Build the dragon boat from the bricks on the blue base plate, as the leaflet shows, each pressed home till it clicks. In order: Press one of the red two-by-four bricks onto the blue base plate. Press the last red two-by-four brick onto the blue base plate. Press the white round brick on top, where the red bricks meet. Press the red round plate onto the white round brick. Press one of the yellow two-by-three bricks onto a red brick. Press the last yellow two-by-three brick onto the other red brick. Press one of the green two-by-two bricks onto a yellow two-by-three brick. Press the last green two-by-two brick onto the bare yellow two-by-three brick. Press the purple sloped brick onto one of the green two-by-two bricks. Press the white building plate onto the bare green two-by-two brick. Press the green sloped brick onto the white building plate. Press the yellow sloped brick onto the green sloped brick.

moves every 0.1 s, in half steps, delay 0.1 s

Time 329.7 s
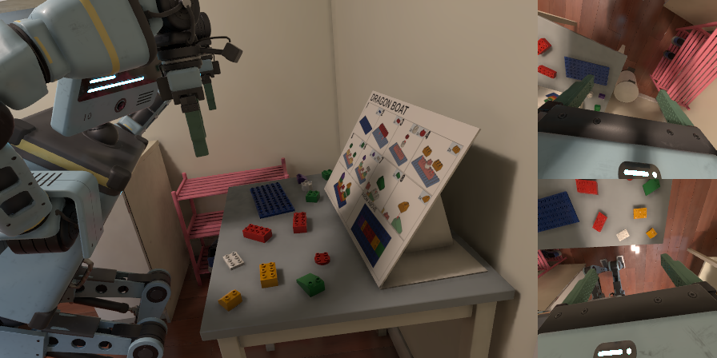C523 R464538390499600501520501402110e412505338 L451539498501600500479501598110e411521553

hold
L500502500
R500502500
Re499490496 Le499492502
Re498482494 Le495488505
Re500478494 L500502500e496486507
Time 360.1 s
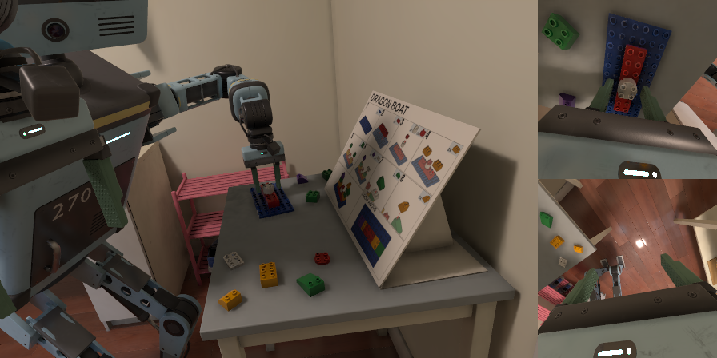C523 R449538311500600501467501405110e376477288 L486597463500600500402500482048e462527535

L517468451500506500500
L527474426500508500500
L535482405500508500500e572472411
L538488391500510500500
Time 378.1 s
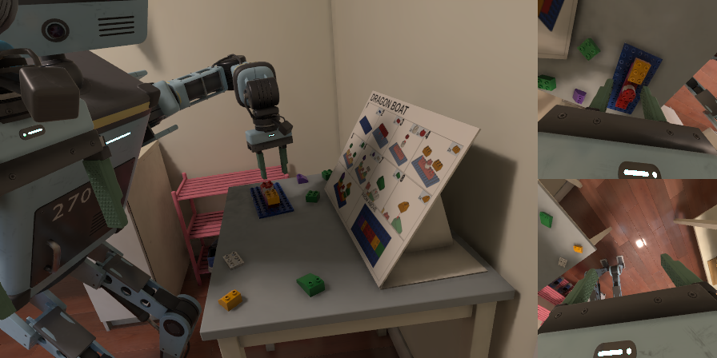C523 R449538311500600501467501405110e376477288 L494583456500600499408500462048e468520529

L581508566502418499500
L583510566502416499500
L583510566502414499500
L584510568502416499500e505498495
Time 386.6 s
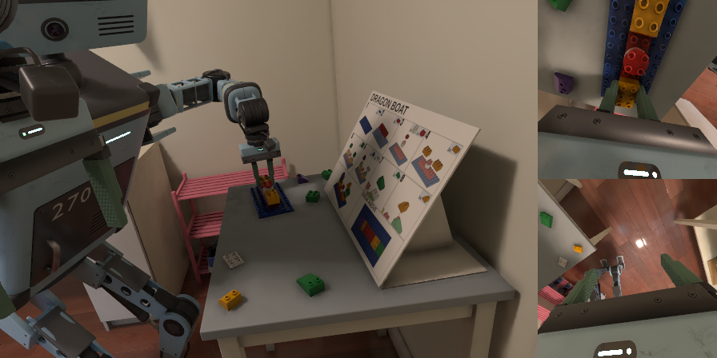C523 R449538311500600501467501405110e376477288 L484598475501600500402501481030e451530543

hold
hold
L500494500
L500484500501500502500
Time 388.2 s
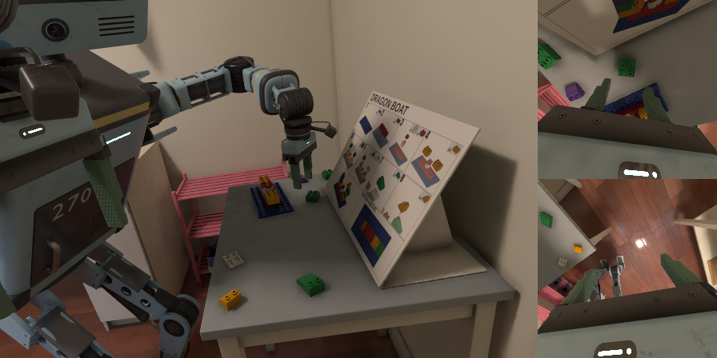C523 R449538311500600501467501405110e376477288 L512594455499600500451500413056e475522520

L509512493
L502506499500498500500
hold
L500500500
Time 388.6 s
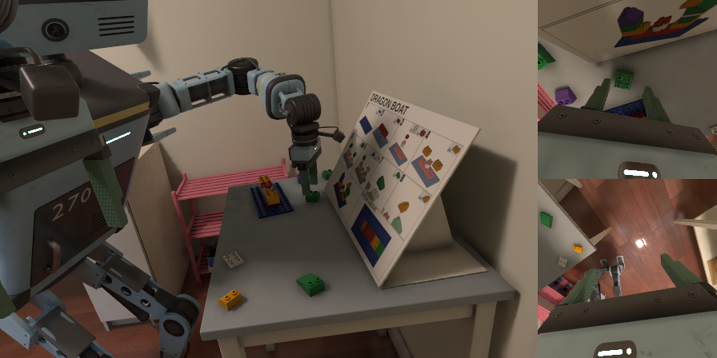C523 R449538311500600501467501405110e376477288 L515597453500600500460500409056e478523518

hold
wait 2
L500506500
L500514500
L500524500500502500500
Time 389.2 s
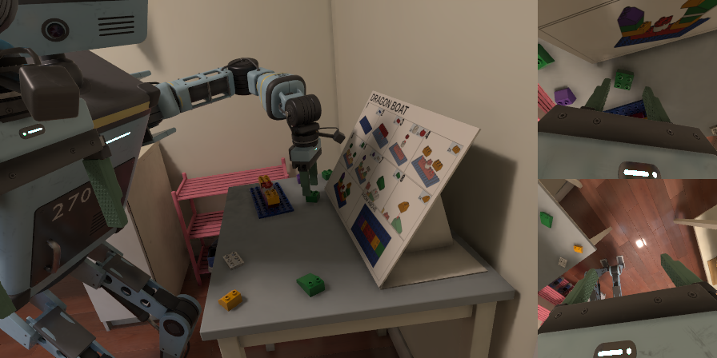C523 R449538311500600501467501405110e376477288 L515598453500600500460500409056e478523517

L500532500
L500528500
L501518502
L500510500
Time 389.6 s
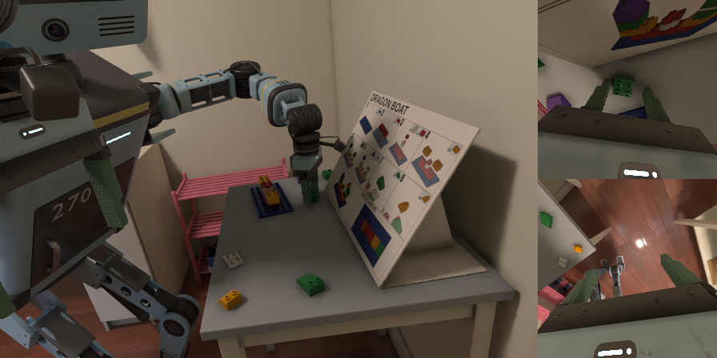C523 R449538311500600501467501405110e376477288 L515603453500600500459500409056e478526517

hold
hold
L500500500500500500460
hold
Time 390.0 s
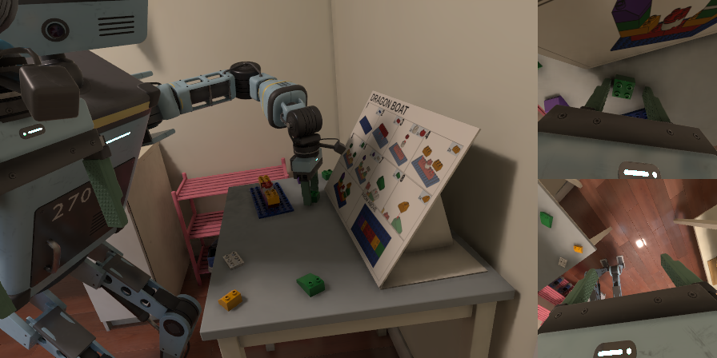C523 R449538311500600501467501405110e376477288 L515604453500600500459500409054e479526517

hold
hold
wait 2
L498492501500502500500
L496480499500506500500
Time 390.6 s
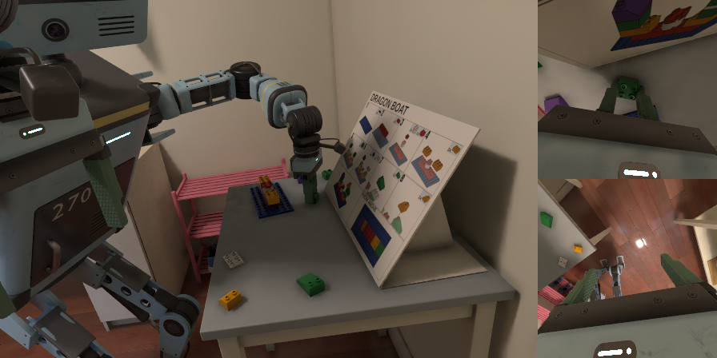C523 R449538311500600501467501405110e376477288 L515604453500600500459500409030e479526517

L486462496500518500500
L474450495500532500500
L459442493500550500500e488474516
L447438488500564500500e484472517
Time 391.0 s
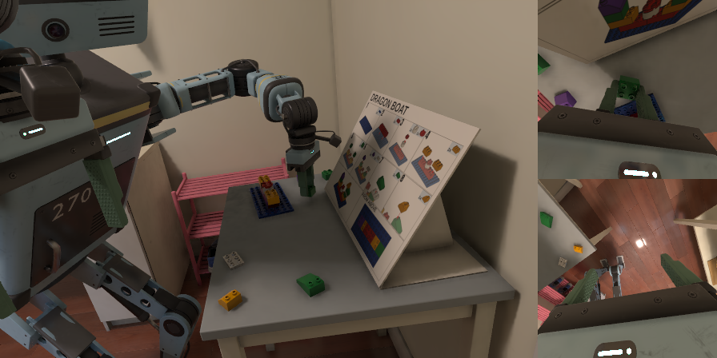C523 R449538311500600501467501405110e376477288 L512597453500600500447500415030e477524519

L436450487501572502500e487482514
L430470487501574502500e489488512
L432490488501564502500
L441504490501552502500
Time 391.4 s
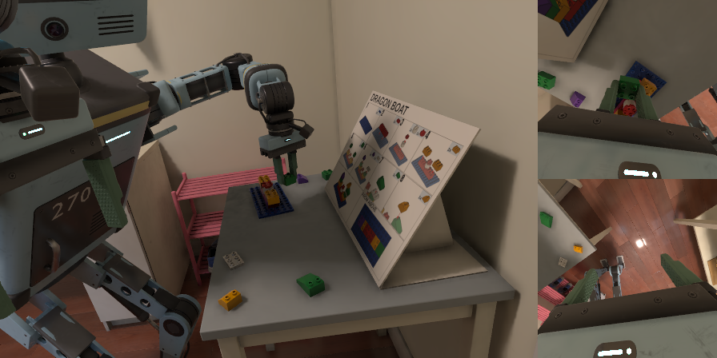C523 R449538311500600501467501405110e376477288 L499586450501600500411501454030e474519522

L460508491498534501500
L478510496498518501500
L491510498500508500500
L498510499
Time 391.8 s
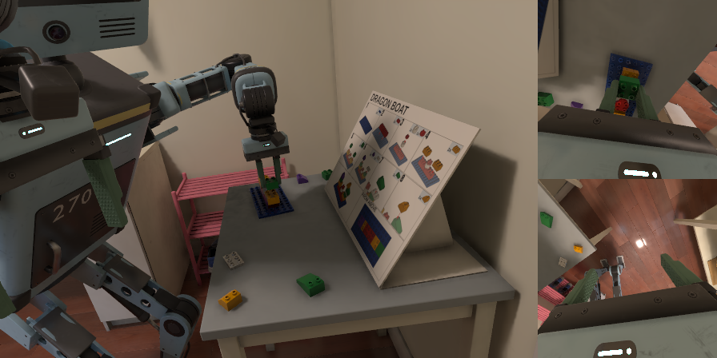C523 R449538311500600501467501405110e376477288 L489588448500600500402500481030e474520523

L500510500
L500508500
L500506500
hold
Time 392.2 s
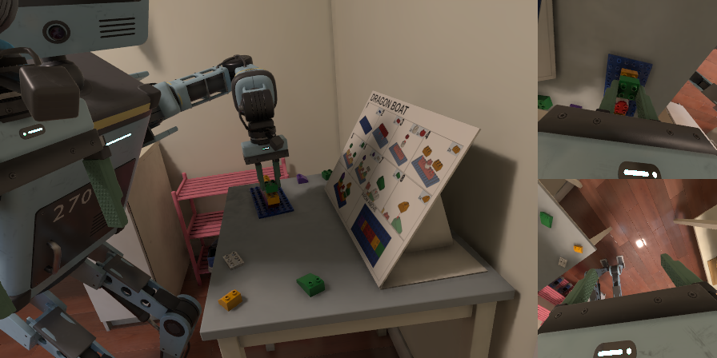C523 R449538311500600501467501405110e376477288 L489590448500600500402500482030e474521522

L502502499
hold
L500500500
hold
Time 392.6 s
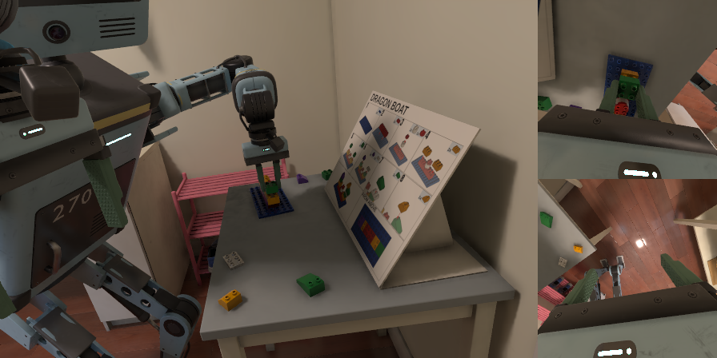C523 R449538311500600501467501405110e376477288 L489590448500600500402500481030e474521522

hold
L500502500501500502500
L499506498
L499508498
L500506500
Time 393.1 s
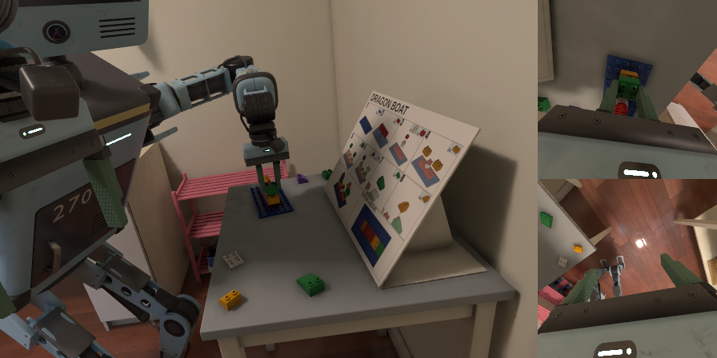C523 R449538311500600501467501405110e376477288 L489591448499600501402499482030e474521522

L500504500
L500504500
L500504500
L500506500
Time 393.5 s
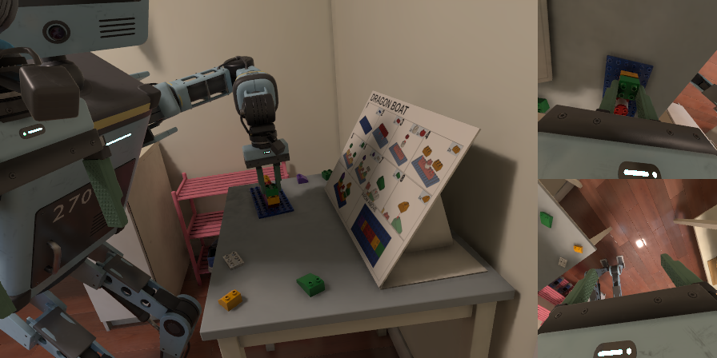C523 R449538311500600501467501405110e376477288 L489592448499600501402500481030e475522522

L501512502
L499518502
L499520504
L499516504
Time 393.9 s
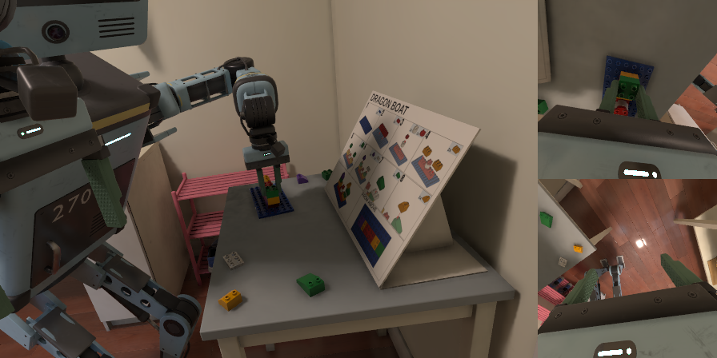C523 R449538311500600501467501405110e376477288 L489593448500600500402500481030e475522522

L499510502
L500502500
hold
L500500500
hold
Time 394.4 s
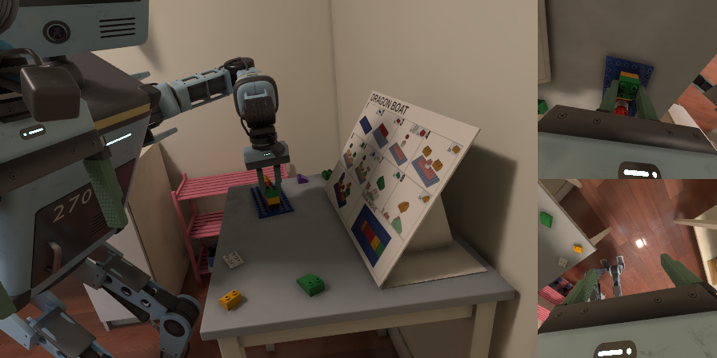C523 R449538311500600501467501405110e376477288 L489593448500600500402500481030e475522522

hold
L500500500500500500518
hold
hold
hold
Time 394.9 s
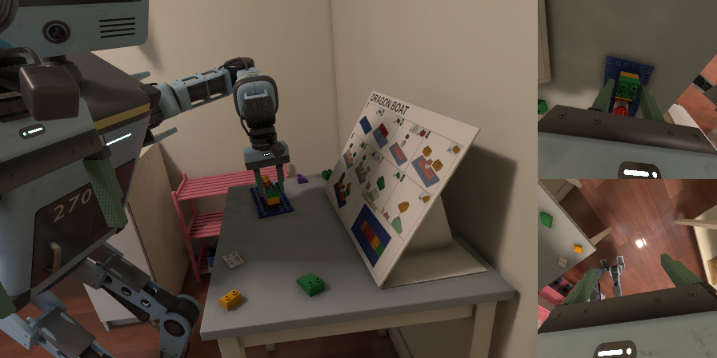C523 R449538311500600501467501405110e376477288 L489593448500600500402500481048e475522522

L500496500
L500486500
L500470500e496482501
L501452502e493476504
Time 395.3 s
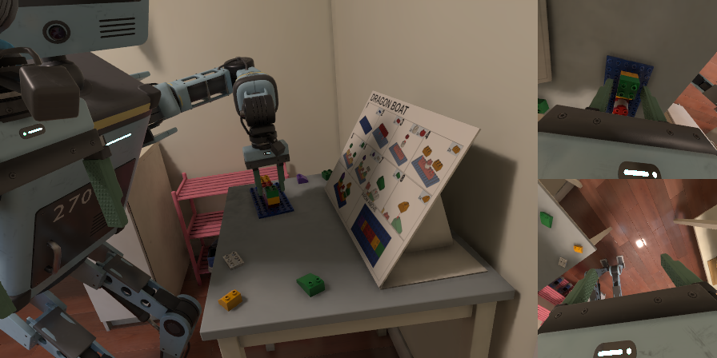C523 R449538311500600501467501405110e376477288 L489592448500600500402500481048e474522522

L509446508500508500500e490476507
L522450519500522500500e485486515
L542466536500538500500
L557490554500554500500
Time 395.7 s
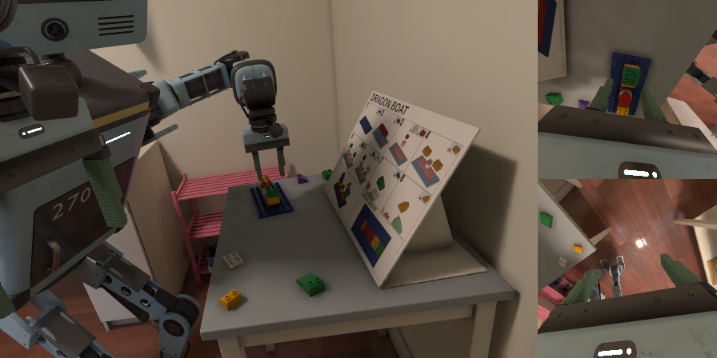C523 R449538311500600501467501405110e376477288 L491581450500600500401500489048e472517524

L571506565500566500500
L576516568500570500500
L576524570500572500500
L576530570500576500500e489510512
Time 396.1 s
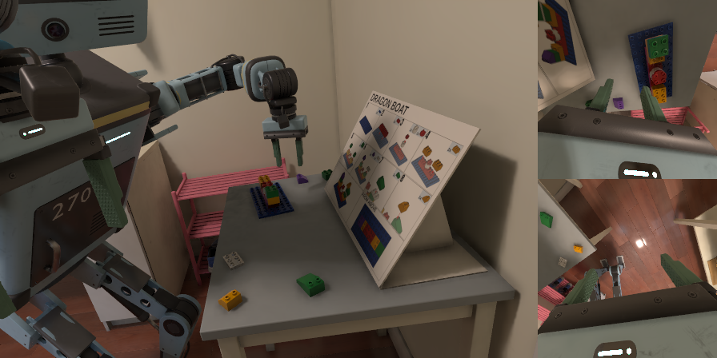C523 R449538311500600501467501405110e376477288 L506581463500600500406500535048e467521530

L577534572500578500500e497508505
L577536572500578500500e502510499
L573540566499574498500
L562540555499562498500
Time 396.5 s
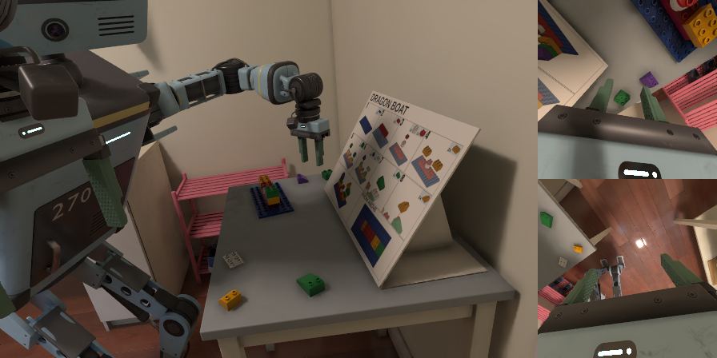C523 R449538311500600501467501405110e376477288 L522588479499600500440500580048e467523531

L545536541500546500500
L527526521500528500500
L513516509499514498500
L505506503
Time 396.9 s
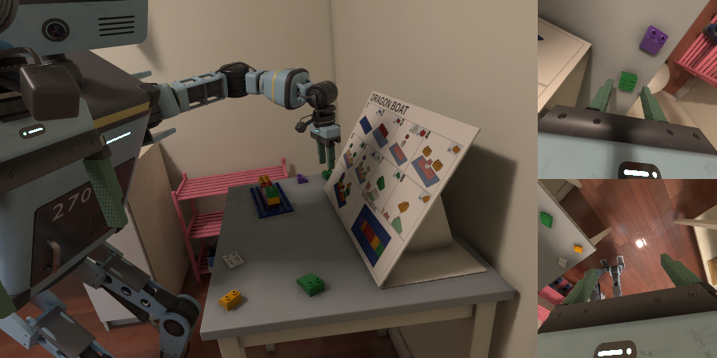C523 R449538311500600501467501405110e376477288 L533596489499600500472500596048e469526529

L501502502
hold
hold
hold
L498506499
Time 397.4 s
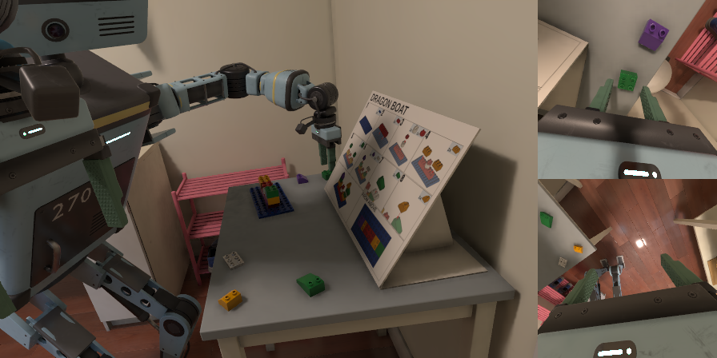C523 R449538311500600501467501405110e376477288 L533597489500600500474501596048e469527529

L498514499
L496524499
L496530499
L498526499500502500500
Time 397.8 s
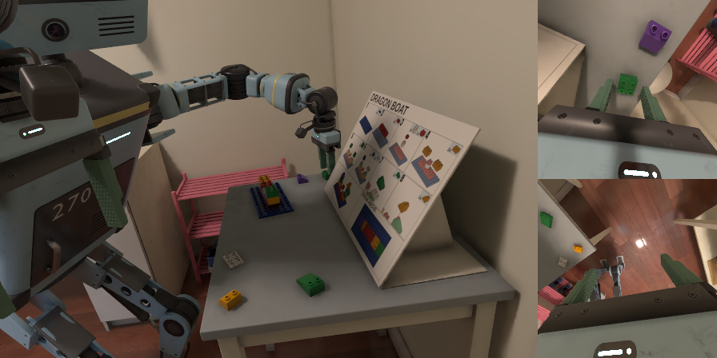C523 R449538311500600501467501405110e376477288 L533601489500600500474500596048e469528529

L500518500
L500510500
L500506500
hold
